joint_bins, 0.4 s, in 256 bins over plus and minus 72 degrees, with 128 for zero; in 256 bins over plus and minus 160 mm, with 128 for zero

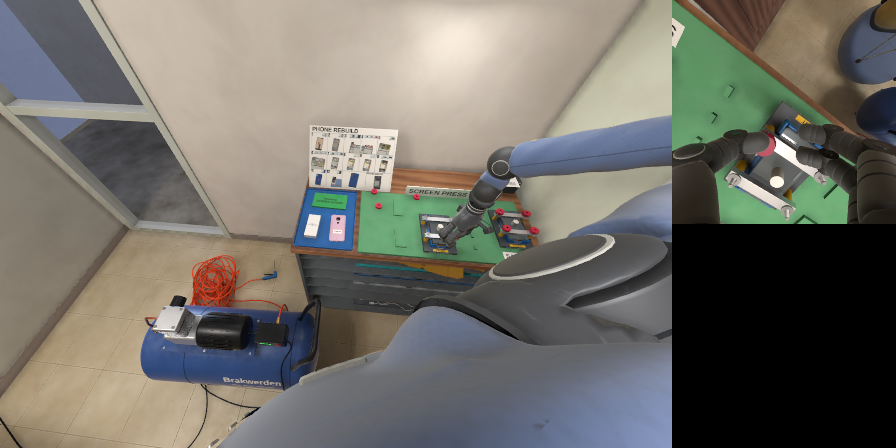R joints 26 97 -65 114 -51 -10 15, 384 -703 83, 1 -1 -100, 1 100 -1, 31, tips 0 -29 159, 15 25 160, -15 25 160. Torso joints 930. Base. Head -28 52. Camera 118 -46 879, 54 -28 -79, -47 -88 0

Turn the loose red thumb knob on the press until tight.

130 124 132 124 122 128 128 53 128 129 127 128 128 128 128 128 128 128 128 128 128 128 128
